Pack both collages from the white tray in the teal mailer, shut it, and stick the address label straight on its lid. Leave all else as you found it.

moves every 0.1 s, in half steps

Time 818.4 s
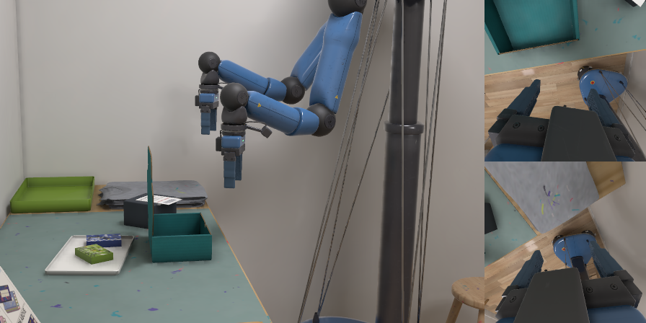C510 R470575799500600500515500599094e541540827 L493594679500600500515500599094e555555726

hold
R501494506499496504500
R500484517500492510500
R502466536500484522500
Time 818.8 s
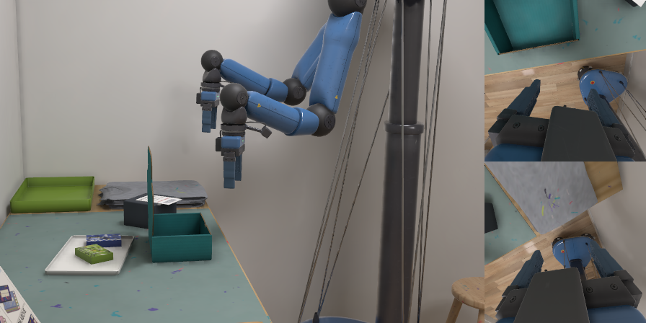C510 R470574801496600500512500599094e543541828 L493594679500600500515500599094e555555726

R501446554499474533500 L502498501
R501436566499468540500
R501432569499468540500
R502444557499474533500
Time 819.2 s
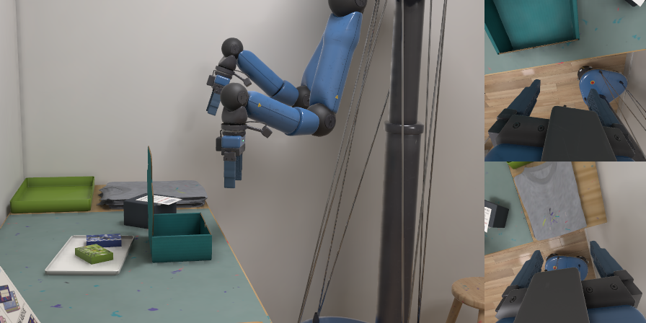C510 R471560814469595495490502599094e553549836 L494594680500600500515500599094e555555726

R501462537500482524500
R499480519501490513500
hold
hold
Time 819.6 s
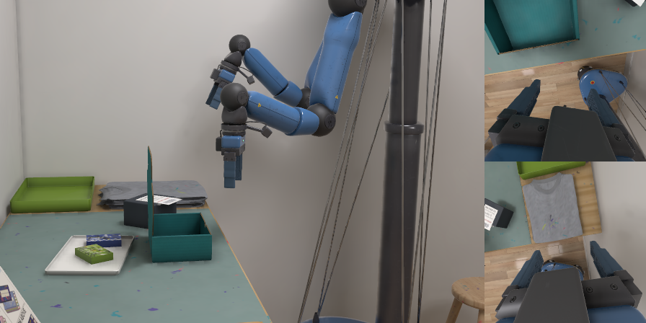C510 R471555819459591492481500598094e556551839 L494594680500600500515500599094e555555726

hold
hold
B501500502
B504501506
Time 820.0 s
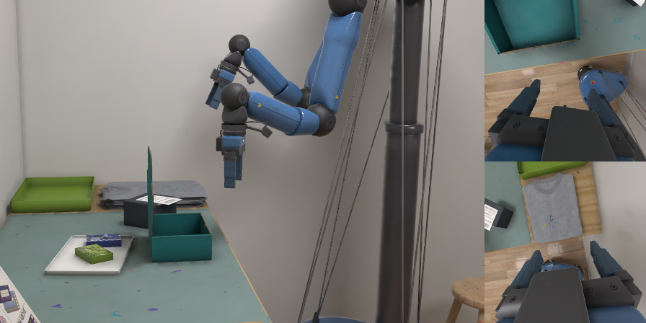C510 R470555819459591492480500598094e556550839 L494594679500600500515500599094e555555726

B507503512
B511505519
B514507525
B518508530
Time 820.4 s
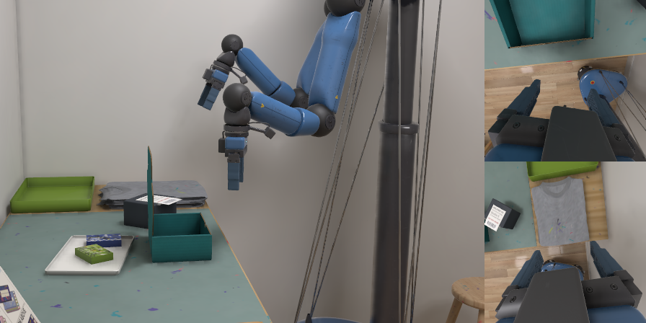C510 R463555809459591489474500597094e549550835 L496594671500600500509500600094e554555722

B521509535
B523510541
B525512546
B528513549
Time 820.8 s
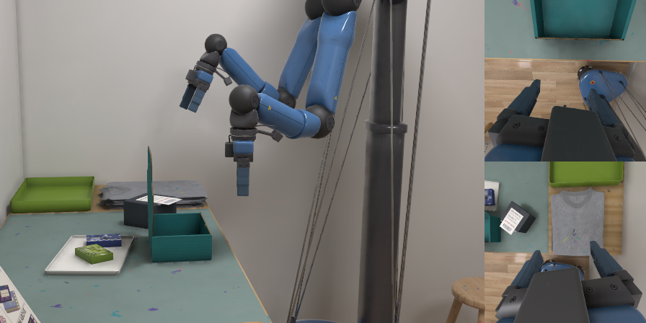C510 R452555790461591485464500593094e533550825 L500594657500600500497500600094e553555714

B531514553
B532515557
B534516560
B535517563
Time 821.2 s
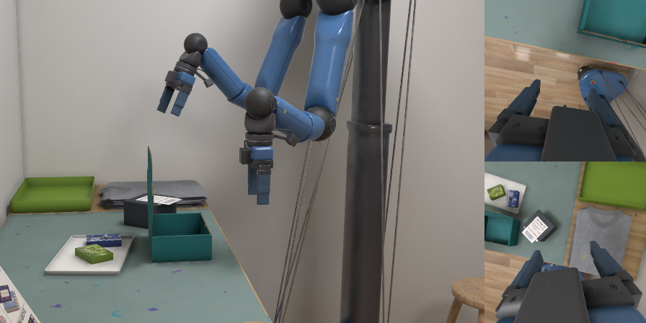C510 R438555755465591477446500584094e514550807 L511594633500600500478500597094e552555701

B536518564
B537518565
B538518566
B537518567
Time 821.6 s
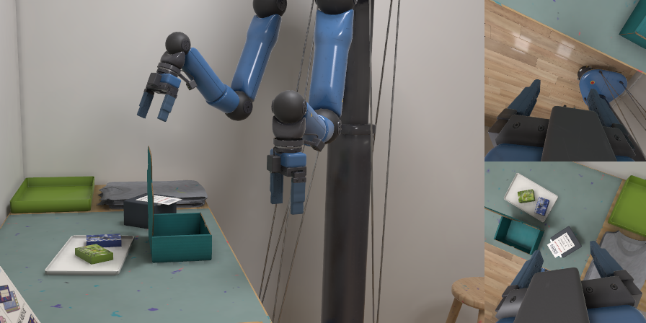C510 R432555716470591470430500571094e495550783 L528594612500600500458500591094e554555687

B537518566
B536517564
B536517563
B534516561
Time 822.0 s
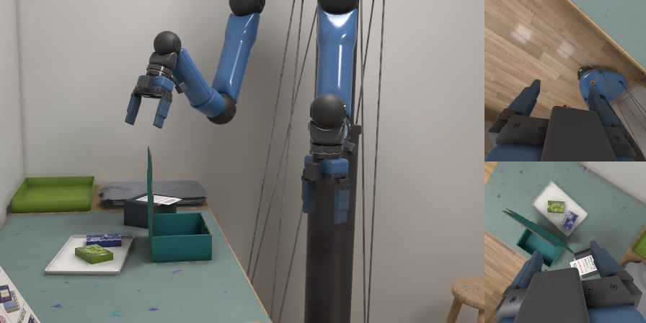C510 R433555678477591465417500556094e482550756 L548594595500600500441500581094e558555673

B533516558
B531515555
B529513551
B527512547
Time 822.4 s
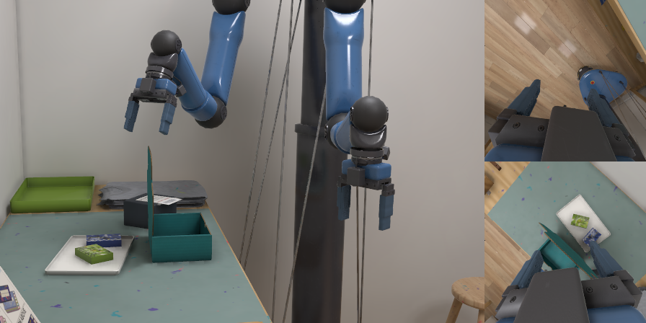C510 R440555646483591462409500542094e475550730 L567594584500600500429500570094e565555662

B524511542
B521510537
B518508532
B515506527
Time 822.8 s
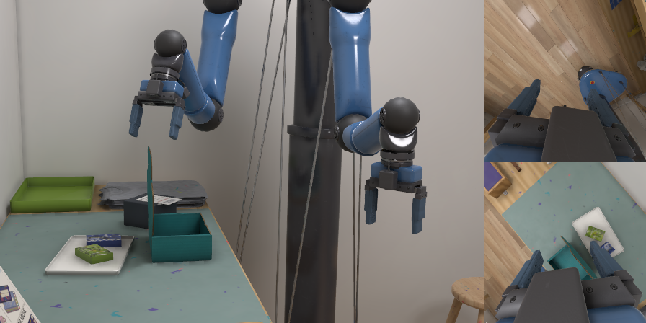C510 R448555626487591460405500531094e473550713 L581594578500600500421500562094e570555656

B512505521
B508504514
B505502508
hold
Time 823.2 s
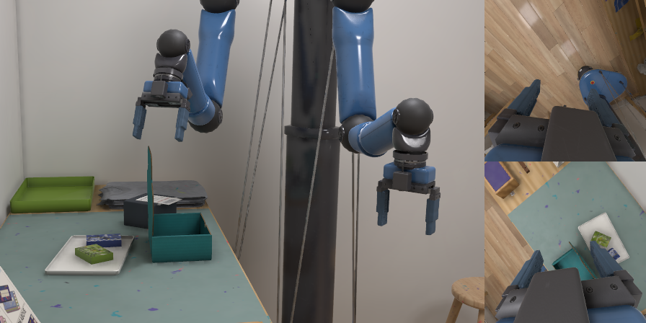C510 R451555620488591460404500528094e472550705 L586594577500600500419500559094e572555653

hold
hold
hold
hold
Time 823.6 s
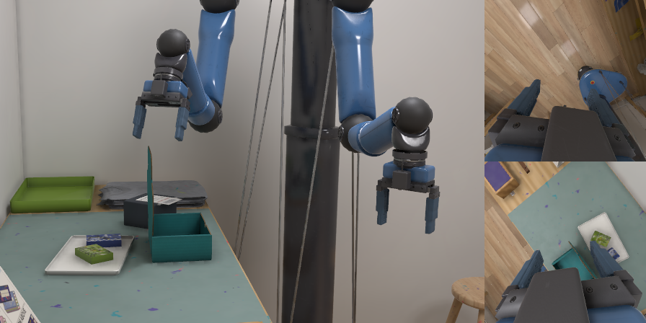C510 R451555621488591459404500528094e472550706 L585594577500600500419500559094e572555653

hold
R487504498500498500500
R471508497500496500500
R446518497503490499500
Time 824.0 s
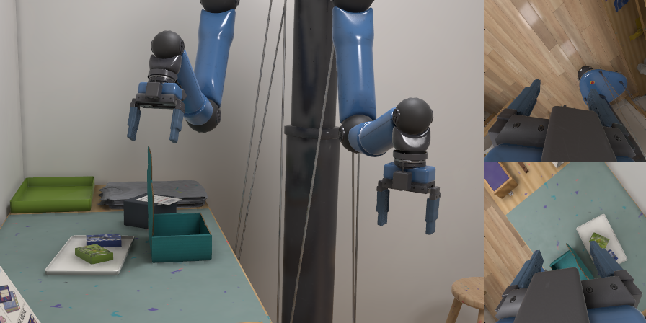C510 R448556620489591460404500526094e471550705 L586594577500600500419500559094e572555653

R425532499503484499485
R416546505503478499500
R417556511504474501500
R424564518504472501500
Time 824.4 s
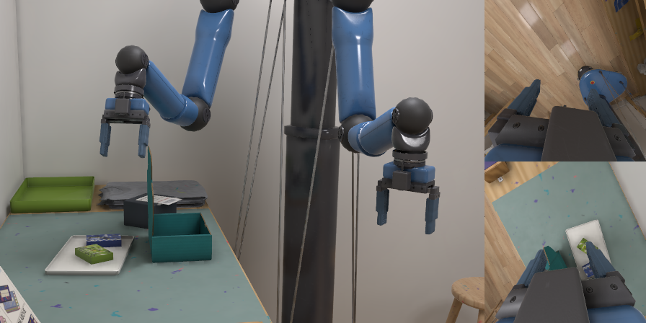C510 R428567621497592462400500508079e464550707 L585594577500600500419500559094e572555653

R433572524504472501500
R442578528502468501500
R448582530500464500500
R456586528500462500500
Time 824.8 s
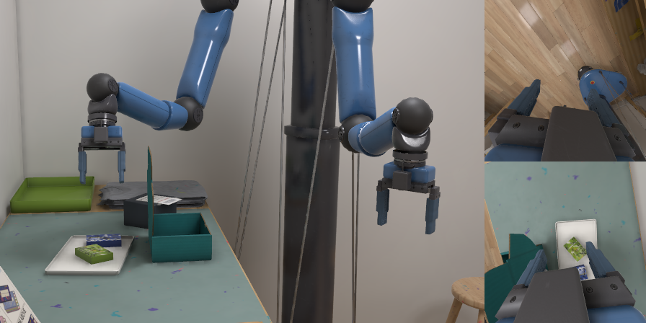C510 R415585627507593463402500482079e459550711 L586594577500600500419500559094e572555653

R462590527498462499500
R469594525496460499500
R472594522496456499500
R478590521494458498500
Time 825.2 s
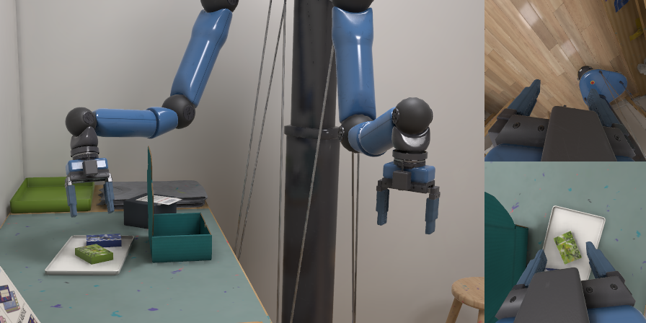C510 R409604632519592465411501455079e453549711 L585594577500600500419500559094e572555653

R482584519494462498500
R487562515496470499500
R493538510497480501500
R499518504
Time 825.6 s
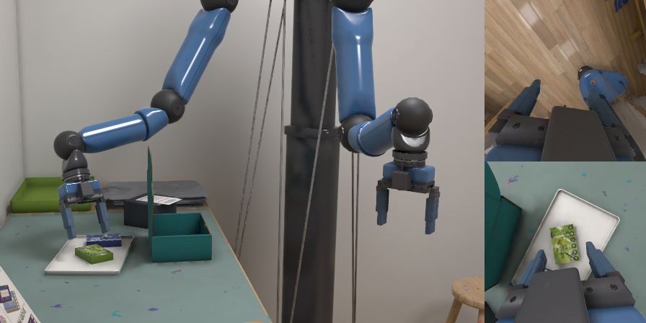C510 R406619635528590467424500435079e446545708 L585594577500600500419500559094e572555653

R502504501500498500500
R502498501
hold
hold
hold
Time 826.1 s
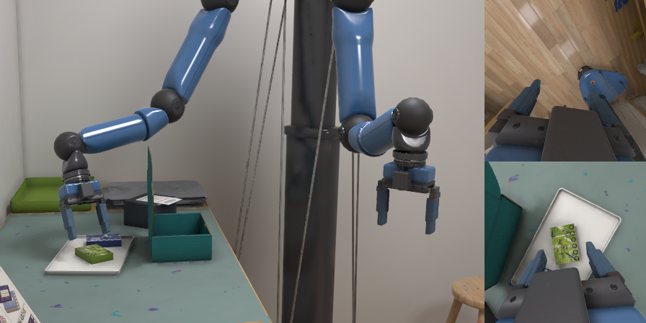C510 R407619636528590467424500435079e446544708 L586594577500600500419500559094e572555653

R500504500
R502512501
R502522501
R503530499
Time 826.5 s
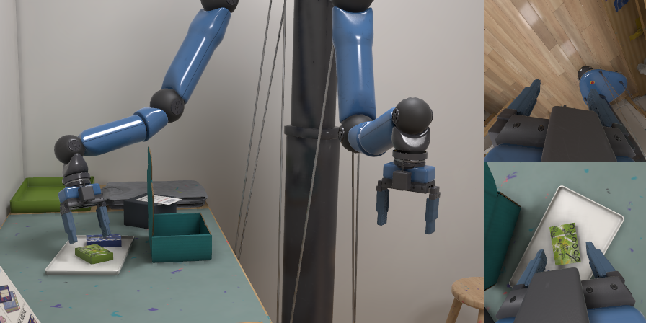C510 R407621636528590467424500435079e445544707 L585594577500600500419500559094e572555653

R503534499
R502532501
R500524500500502500500
R498514499
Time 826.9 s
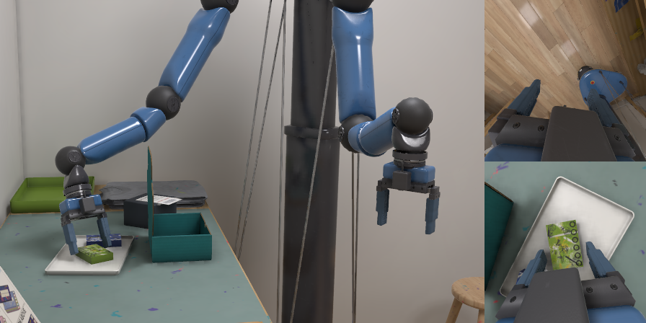C510 R407628635528590467424500436079e443542705 L585594577500600500419500559094e572555653

hold
R501500503
R501500503500500500475
hold
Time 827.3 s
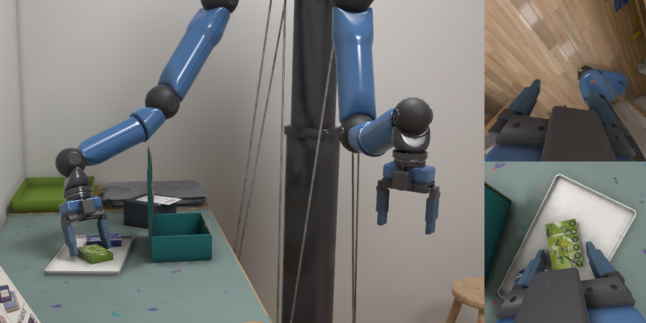C510 R407629636528590467423500436079e443542705 L586594577500600500419500559094e572555653

hold
hold
hold
R500498500500500500494
hold
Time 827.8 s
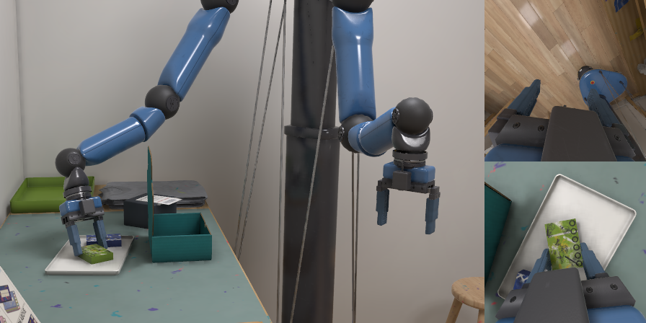C510 R407629636528590467423500436057e443541705 L585594577500600500419500559094e572555653

hold
hold
R500486500
R501468498
R504444498500502500500
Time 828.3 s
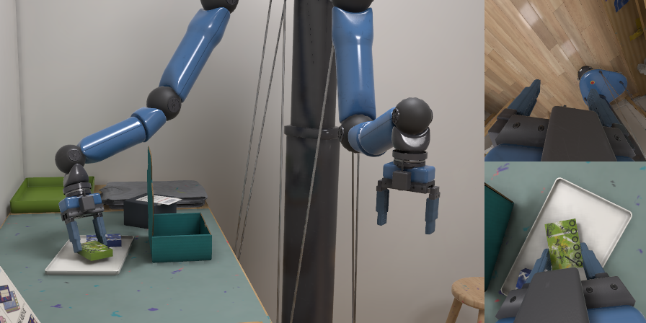C510 R407626636528590467423500436057e444543706 L585594577500600500419500559094e572555653

R509420494500508500500
R520408485500518500500
R530406474498526499500
R540408467498534499500
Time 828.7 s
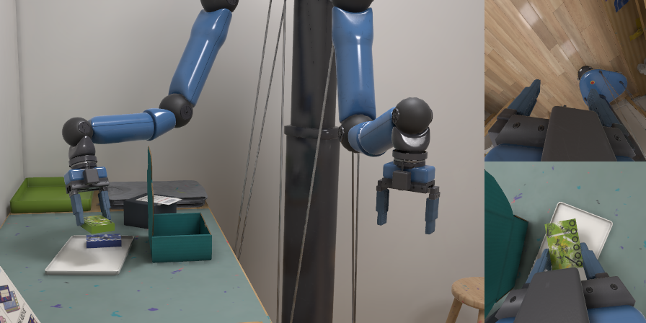C510 R411607632523590463416499446057e453548711 L585594577500600500419500559094e572555653

R543412462498540499500
R543412462500542500500
R545412463499542497500
R548414465498544499500
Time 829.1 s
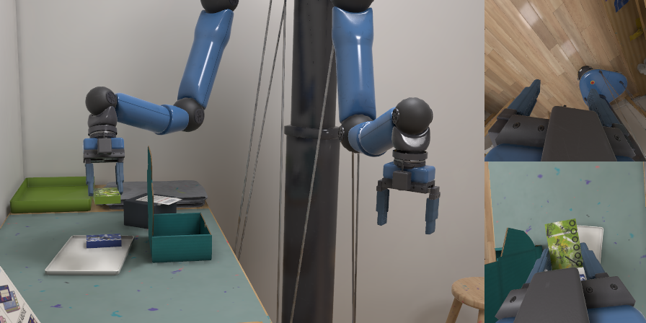C510 R419590625512590458404499471057e460551712 L586594577500600500419500559094e572555653

R550416466498544499500
R556418471497548501500
R562422477496552502500
R571432485494554501500
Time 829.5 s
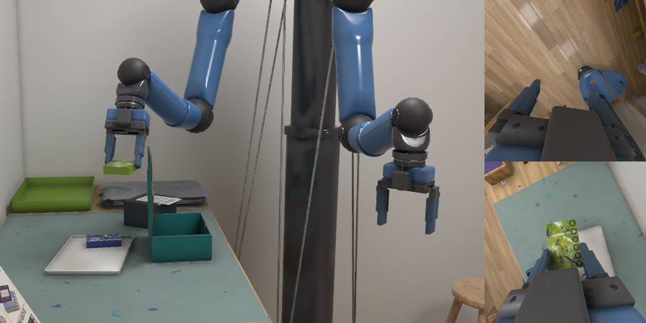C510 R433569618493589455401498512057e467551710 L585594577500600500419500559094e572555653

R577440494493558503500
R583452506492560504500
R588466517489560505500
R590484528489560505500
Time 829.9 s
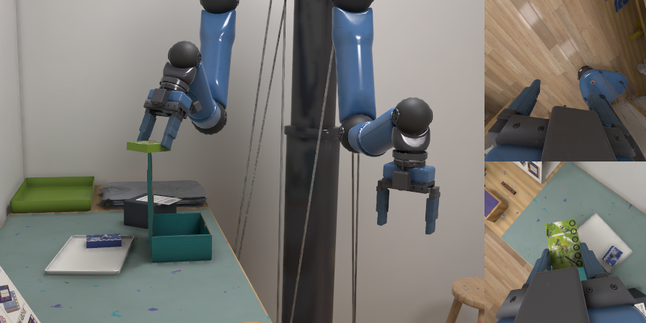C510 R451558618470585457416497554057e477552709 L586594577500600500419500559094e572555653

R588502538491560506500
R574530548492560504500
R556558553494556501500
R531580553498546496500
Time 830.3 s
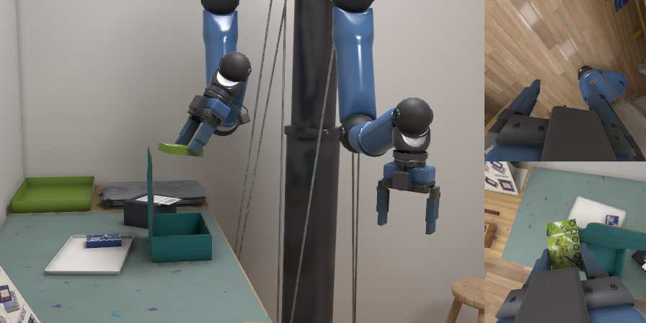C510 R468564628450582471448499585057e485554715 L586594577500600500419500559094e572555653

R509592550500536493500
R494596544502528489500
R484596540502520489500
R478598539504516491500
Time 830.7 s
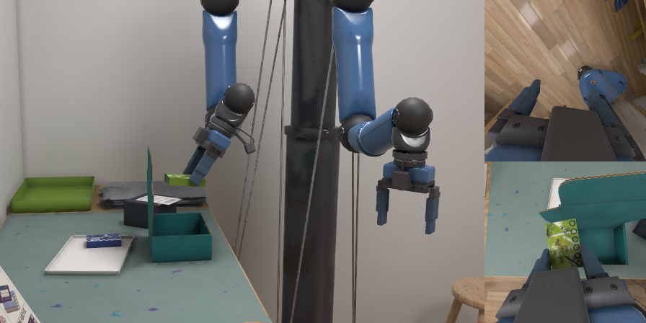C510 R468583637450585482467501594057e484556724 L585594577500600500419500559094e572555653

R475596536504514491500
R475592533502512489500
R477582530502510489500
R484560523503508492500
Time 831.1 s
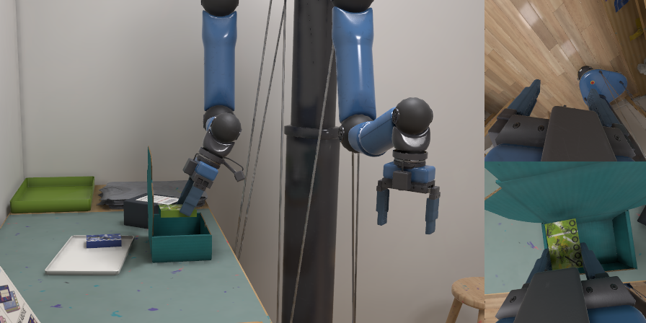C510 R462606646455589490478500598057e482557731 L586594577500600500419500559094e572555653

R490538515
R495518507
R500504500500500500500
R501498498
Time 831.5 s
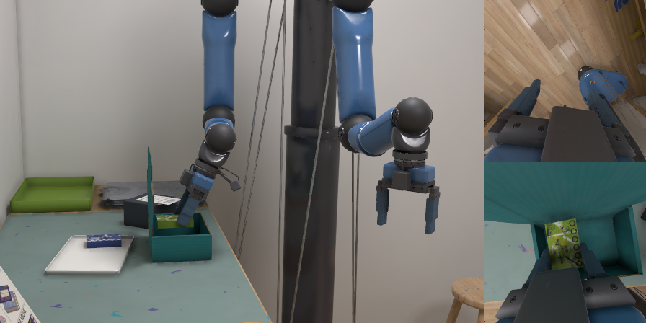C510 R461611648457590491480500598057e481558733 L585594577500600500419500559094e572555653

hold
hold
hold
R500506500
R500516500
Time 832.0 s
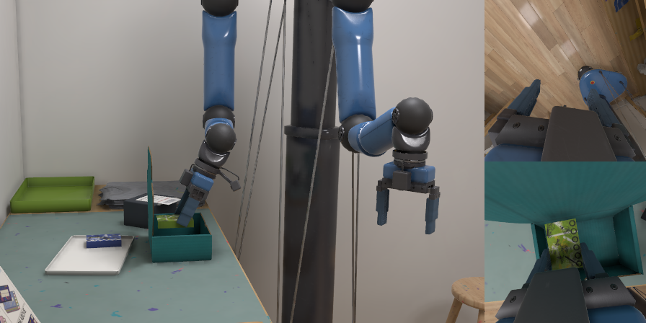C510 R461612647457590491480500598057e481558732 L585594577500600500419500559094e572555653

R503532499
R503546499500502500500
R501554498
R502556497
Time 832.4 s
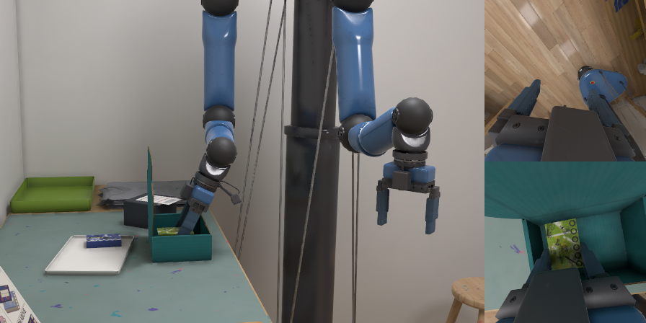C510 R461621647456590492481499598057e481557731 L586594577500600500419500559094e572555653

R501544498
R500528500
R500516500
R500508500498500499514
